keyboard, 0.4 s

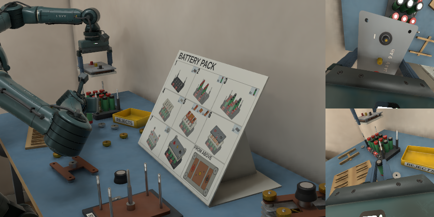R -270 415 1403, 6 35 94, 100 2 -7, 17. L -283 356 1721, 0 100 0, -89 0 -47, 106. Base. Camera 485, -2 29 96, 100 5 0

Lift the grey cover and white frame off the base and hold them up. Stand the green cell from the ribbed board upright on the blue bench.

R> f11 x17 L> x10
